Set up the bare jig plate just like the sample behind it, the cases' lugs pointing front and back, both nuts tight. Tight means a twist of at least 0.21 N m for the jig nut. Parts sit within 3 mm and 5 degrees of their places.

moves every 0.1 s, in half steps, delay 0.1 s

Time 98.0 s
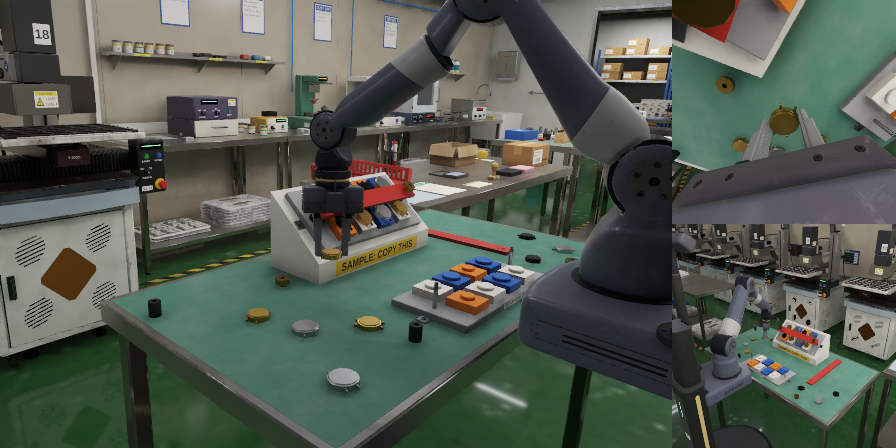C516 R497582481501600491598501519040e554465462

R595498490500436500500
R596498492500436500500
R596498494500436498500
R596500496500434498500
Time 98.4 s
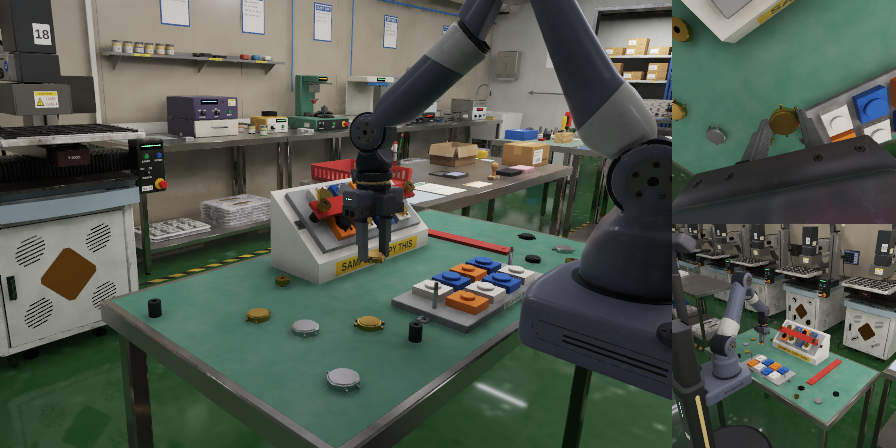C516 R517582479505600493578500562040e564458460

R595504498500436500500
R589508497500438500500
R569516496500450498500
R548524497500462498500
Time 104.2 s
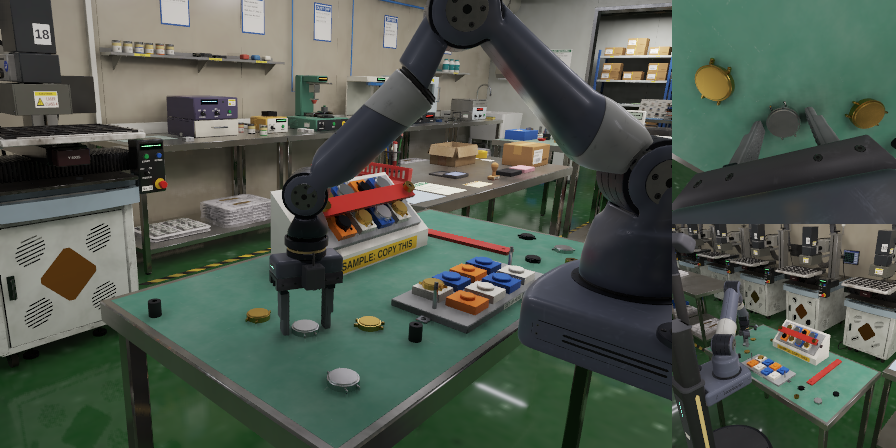C516 R485603445500600500593500537057e539477442

hold
hold
hold
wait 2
R504474501500498500500
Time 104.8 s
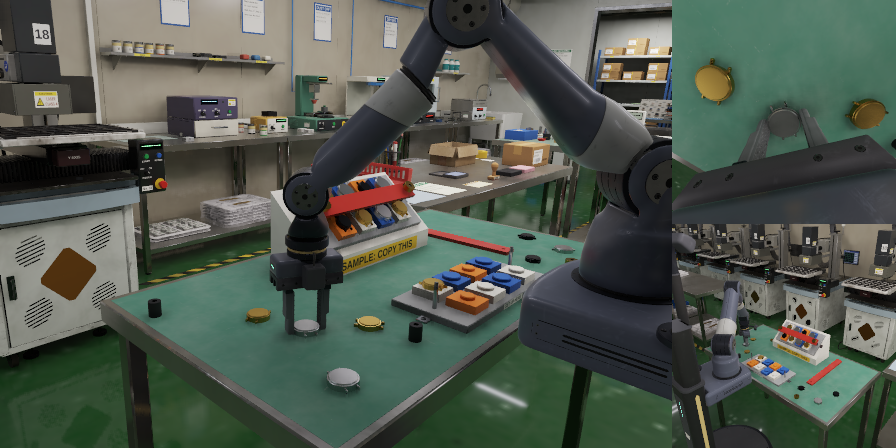C516 R485603445500600500593500537045e539477442

R511450505500496500500
R534430520500492500500
R559426537500486500500
R582436552500484500500
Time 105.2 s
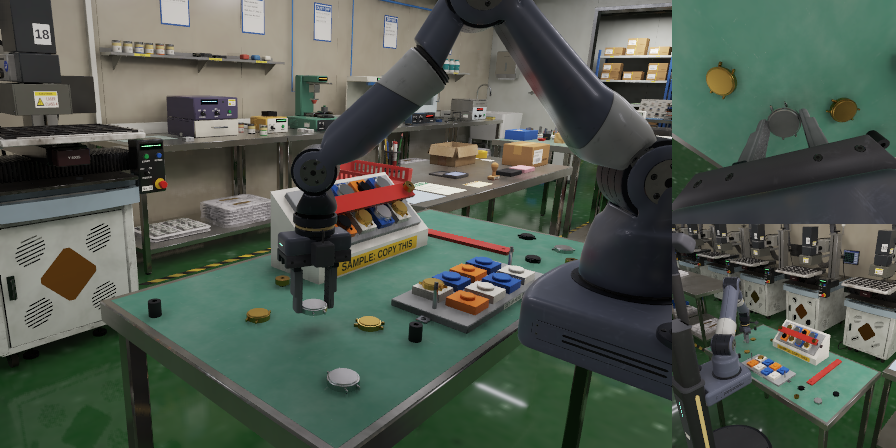C516 R489592448499600500591501542045e544470443

R598456563500484498500
R605472566500482498500
R607484567500482498500
R607492569500484500500
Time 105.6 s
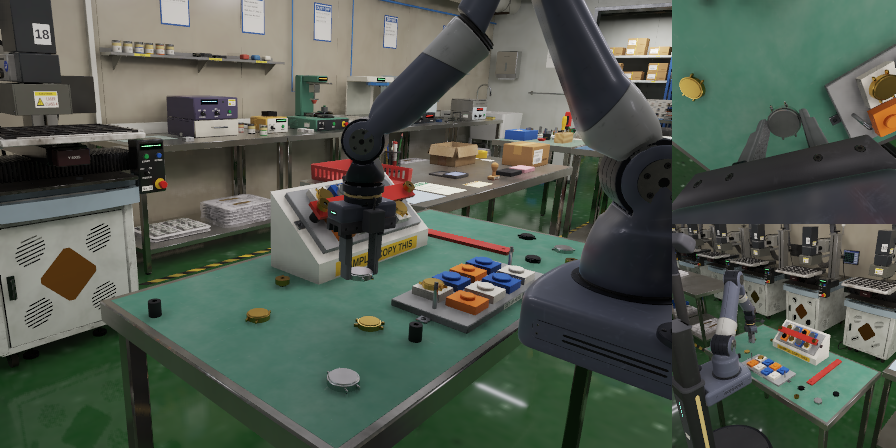C516 R510583461499600500585501553045e560458449

R609498569502484500500
R611500570502482499500
R609500569500482498500
R607502569500484498500
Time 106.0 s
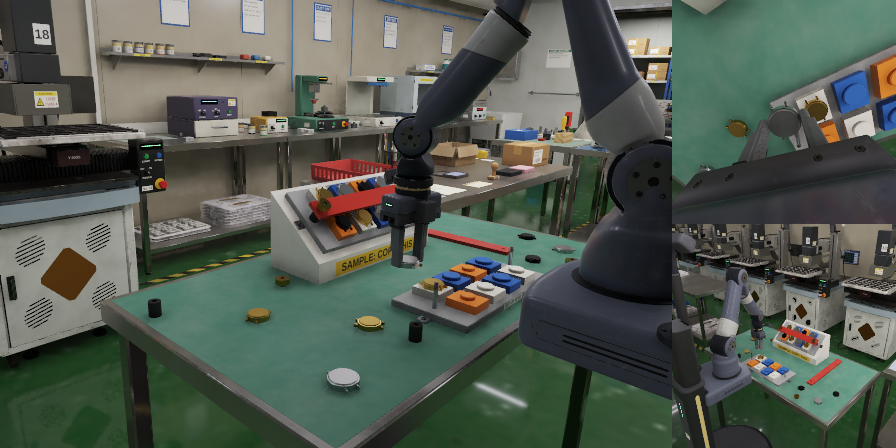C516 R533582476499600500577501564045e572452456

R604506566502484499500
R586516553502486499500
R563526540500490498500
R534532522500494498500
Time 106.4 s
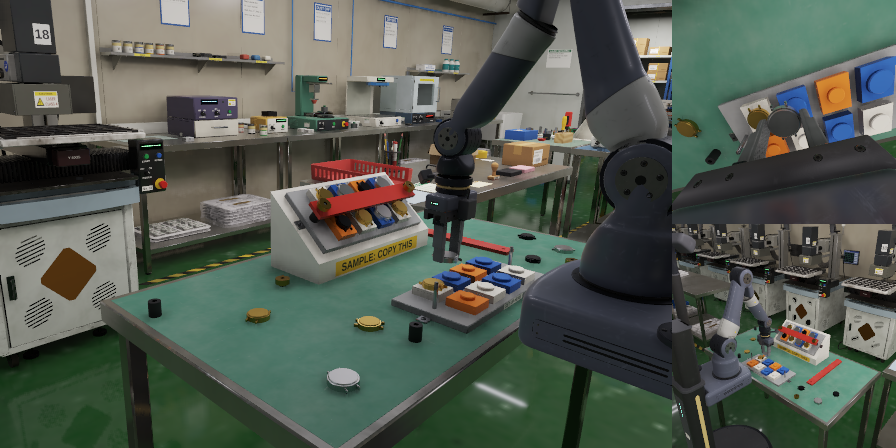C516 R552585489500600500570500571045e581450463

R512530509
R501518502
hold
R500500500
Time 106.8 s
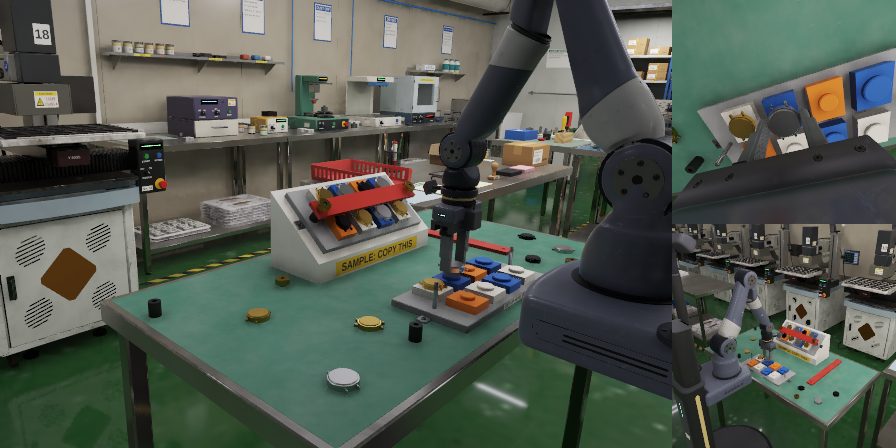C516 R555590491500600500569500573045e579453469

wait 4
R500502500
hold
hold
hold
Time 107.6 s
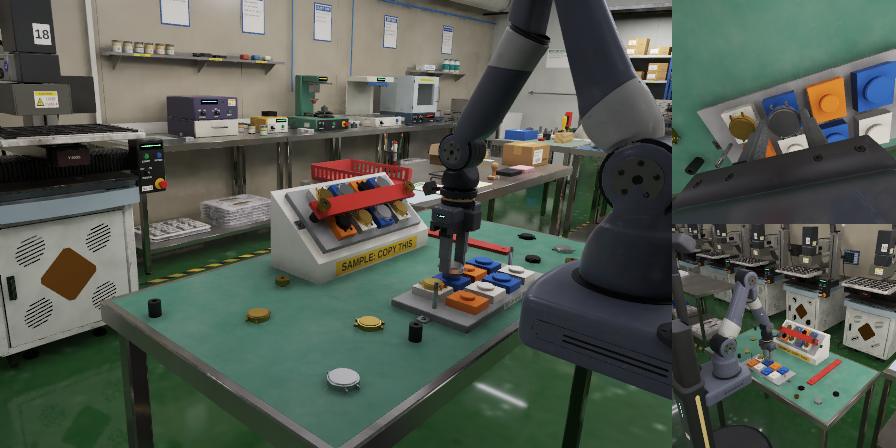C516 R555590491500600500569500573045e579453469

R500506498500498500500
R500516498500496500500
R500518500
R502514500
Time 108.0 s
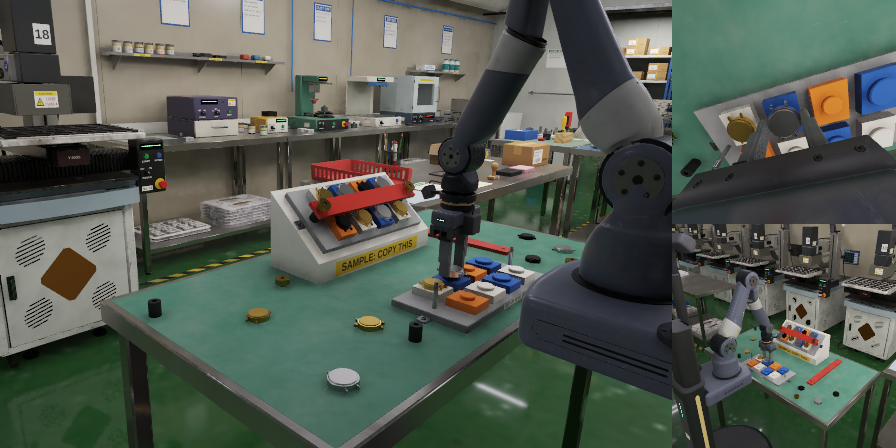C516 R555593491500600500567500574045e576455471

R502510500
R502508500
R500504500
hold
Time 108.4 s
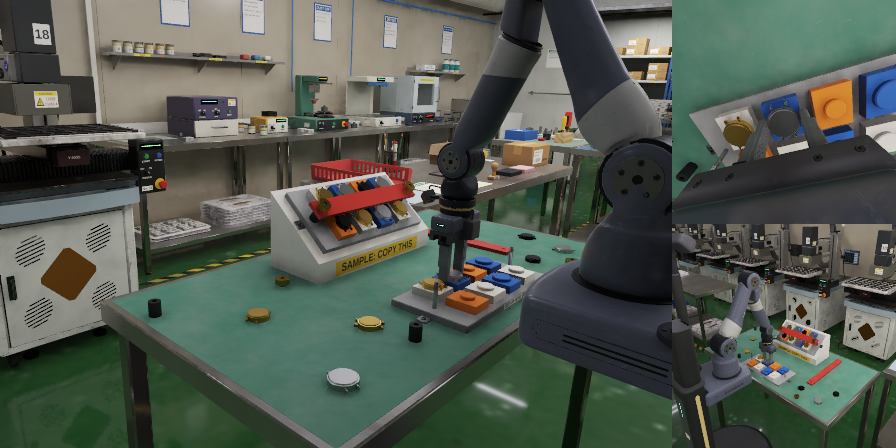C516 R555595491500600500567500574045e575456472

hold
R500500500
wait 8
R502500500500500500510
R502500500500500500508
hold
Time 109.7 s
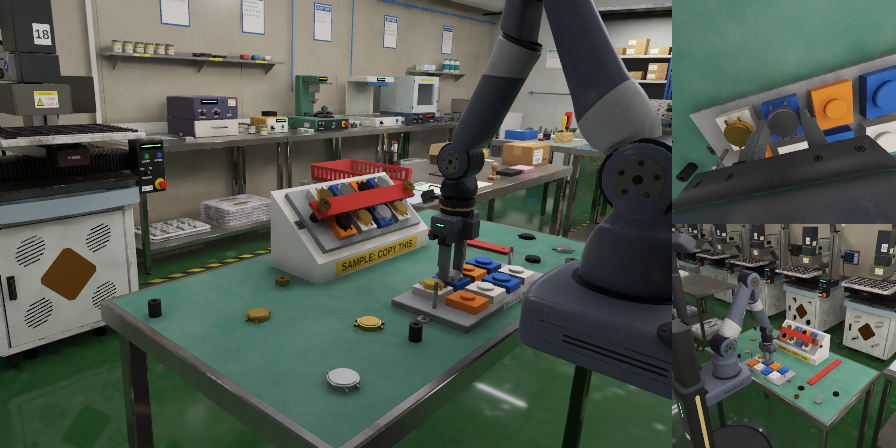C516 R555595491500600500567500574047e575456472

hold
R502488500
R504470501500498500500
R515458516500494500500
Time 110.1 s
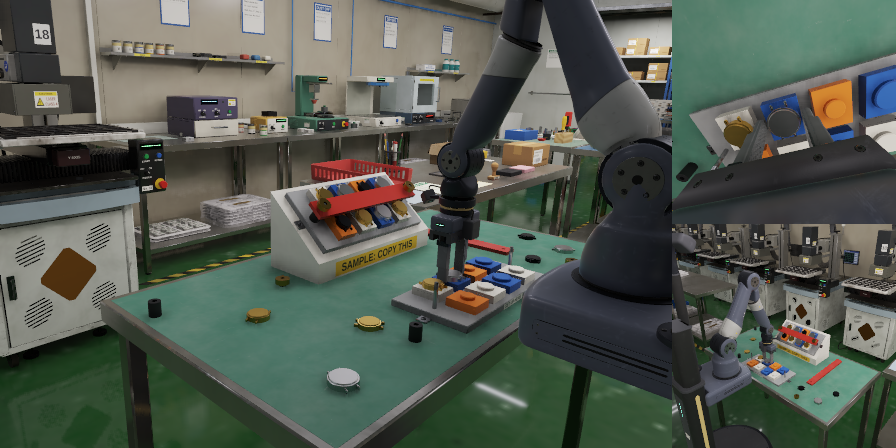C516 R555593491500600500567500574053e578454470

R532458538500490500500
R550468565500488500500
R568484586500486500500
R575494598500486500500
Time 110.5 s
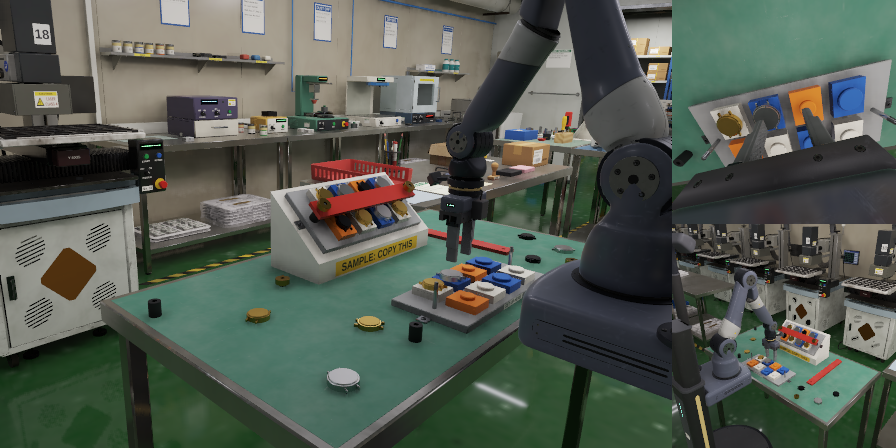C516 R561586499500600500562500578053e585451470

R579498601500484500500
R579500601502484500500
R580502603502484499500
R580502603500484498500
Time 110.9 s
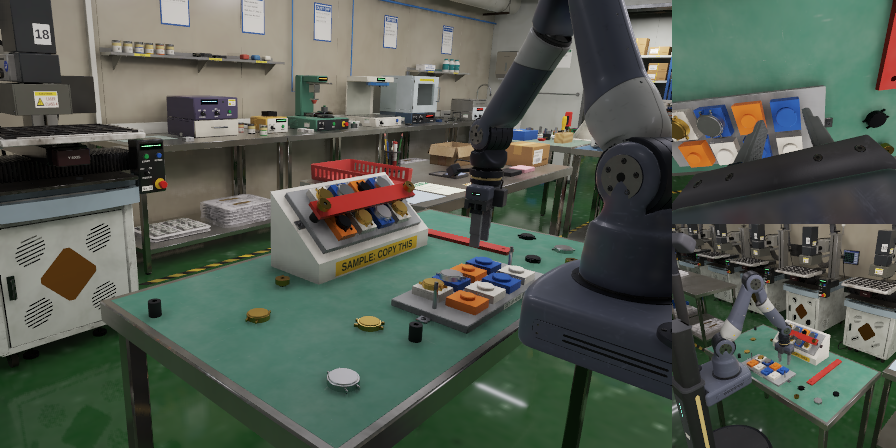C516 R577585521499600500553501585053e595453480

R578500603500484498500
R579500601502484499500
R579500601502484499500
R577500601500484498500
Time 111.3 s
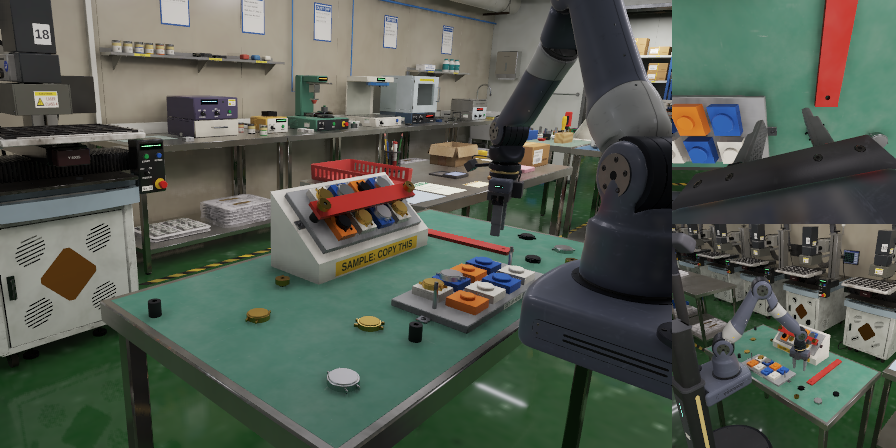C516 R594585543499600500543500590053e603459492

R576500603500484498500
R578500603502484500500
R577500601502484500500
R577500599500484498500
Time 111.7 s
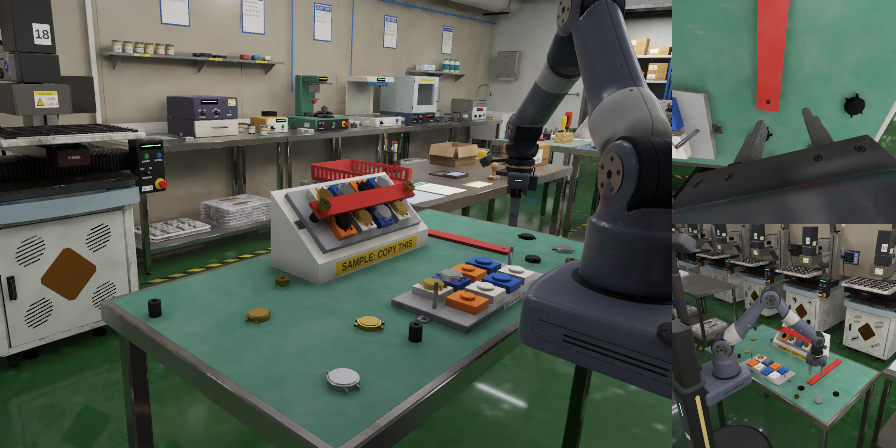C516 R613585568499600500530500595053e614472506

R574502596500484498500
R563510581502488500500
R541526553502490500500
R520534527
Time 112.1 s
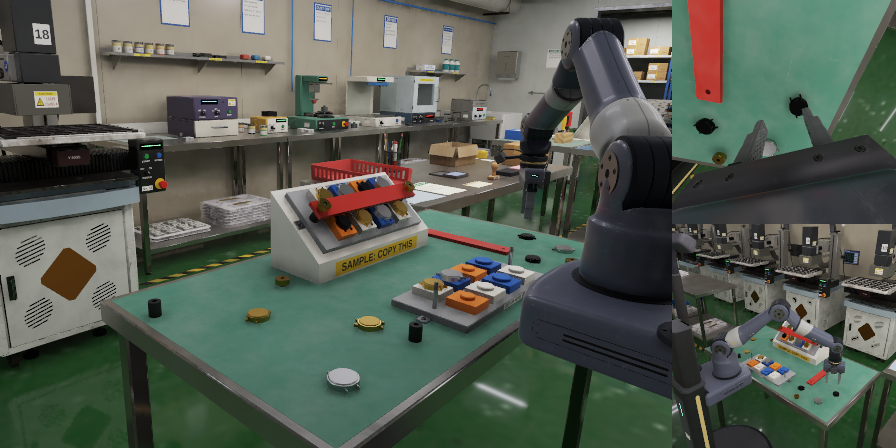C516 R627587587499600500520500598053e621486515

R506532510
R501522502
R499512498
hold
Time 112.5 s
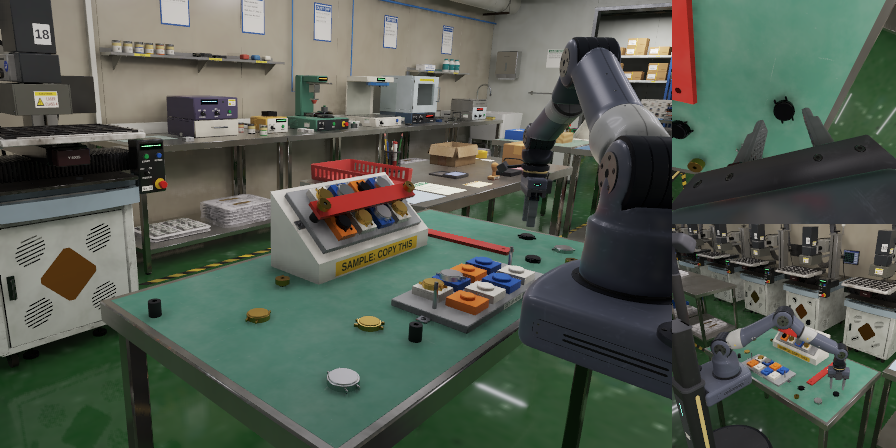C516 R629593590500600500518500598053e622489518

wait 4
R499498498
hold
hold
hold
